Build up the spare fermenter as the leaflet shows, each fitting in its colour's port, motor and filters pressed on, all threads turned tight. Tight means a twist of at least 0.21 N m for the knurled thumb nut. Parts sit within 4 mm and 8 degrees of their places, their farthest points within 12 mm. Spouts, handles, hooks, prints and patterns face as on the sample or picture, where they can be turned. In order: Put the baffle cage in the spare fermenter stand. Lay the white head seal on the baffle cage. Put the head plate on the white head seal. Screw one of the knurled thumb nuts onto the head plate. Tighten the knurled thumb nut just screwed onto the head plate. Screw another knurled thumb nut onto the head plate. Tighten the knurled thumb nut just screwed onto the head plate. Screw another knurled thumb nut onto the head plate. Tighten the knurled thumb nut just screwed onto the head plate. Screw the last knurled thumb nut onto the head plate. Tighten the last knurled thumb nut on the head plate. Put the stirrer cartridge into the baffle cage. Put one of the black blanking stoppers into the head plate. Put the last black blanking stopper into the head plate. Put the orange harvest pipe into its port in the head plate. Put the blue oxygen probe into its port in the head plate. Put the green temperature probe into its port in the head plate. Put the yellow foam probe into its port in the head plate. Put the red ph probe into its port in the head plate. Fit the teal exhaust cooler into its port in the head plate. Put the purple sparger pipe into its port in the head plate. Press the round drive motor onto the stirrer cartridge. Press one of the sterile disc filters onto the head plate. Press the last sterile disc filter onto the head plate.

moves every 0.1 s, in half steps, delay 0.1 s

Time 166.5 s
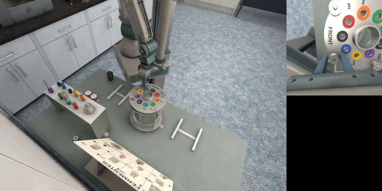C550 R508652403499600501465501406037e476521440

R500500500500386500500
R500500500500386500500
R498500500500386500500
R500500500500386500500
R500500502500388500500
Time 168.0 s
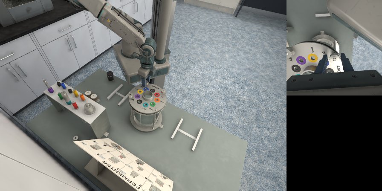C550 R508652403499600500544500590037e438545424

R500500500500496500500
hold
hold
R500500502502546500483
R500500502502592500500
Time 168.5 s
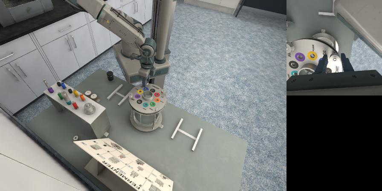C550 R508652403499600500542500591037e437547423

R500500500500614500500
R500500498500614500500
R500500498500614500500
R500500498500614500492
R498500498500614502500
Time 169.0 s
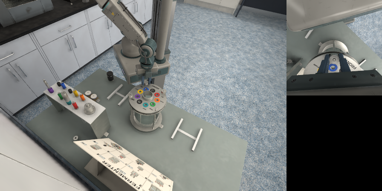C550 R508652404500600501599500512026e448536428

R498500498500614502500
R498500498500614502500
R498500500500610502500
R500500500500584500500
R500500500500556500504
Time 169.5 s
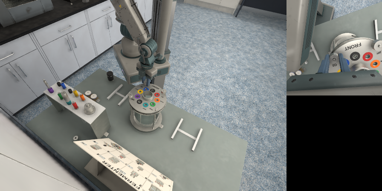C550 R508652403499600501564501423026e462526435

R500500500500540500500
R500500500500538500500
R500500500500538500500
R500500500500542500500
R500500500500566500500
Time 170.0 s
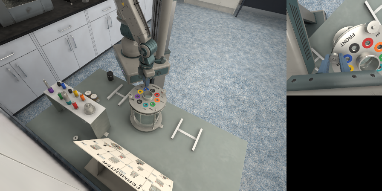C550 R508652403499600501531501405025e467524437

R500500500500594500500
R500500500500610500500
R500500498500614500500
R500500498500614500500
R500500498500614500500
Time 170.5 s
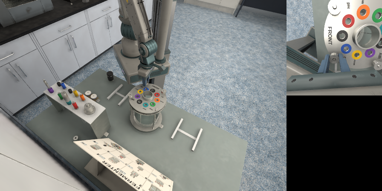C550 R508652404500600501446500416025e476521440

R500500498500614500500
R500500498500614500500
R500500498500614500500
R500500498500614500500
R498500498500614500500
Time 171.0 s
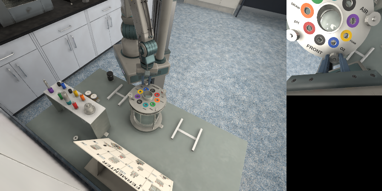C550 R508652404500600501400500504025e484519443

R498500498500614500500
R498500498500614500500
R498500498500608500500
R498498498500582500500
R498498498500556500500
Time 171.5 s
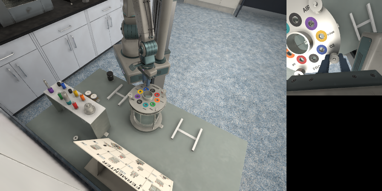C550 R508652403499600500449499586025e489518444

R498498498500542500500
R498498498500538500500
R498498498500536500500
R498498498500526500500
R498498498500476500500
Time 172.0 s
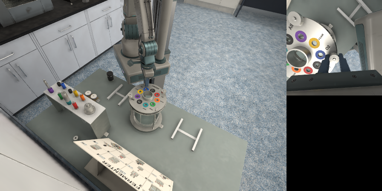C550 R508652403499600501483499599025e491518445

R498498498500420500512
R498498498500390500500
R498500500500384500500
R500502502500386500500
R500500502500386500500
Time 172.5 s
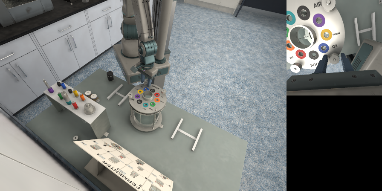C550 R508652403500600500420500560037e488518444

R500500500500386500500e471504489
R498500500500386500500
R498500500500386500500
R500500502500386502500
R500500502500386502500
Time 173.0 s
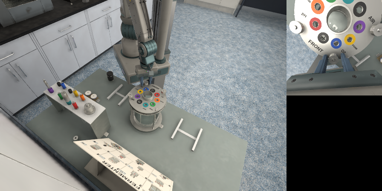C550 R508652403500600500407500463037e482519442

R500500500500386500500
R500500500500386500500
R500500500500386500500
R500500500500388500500
R500500500500388500500
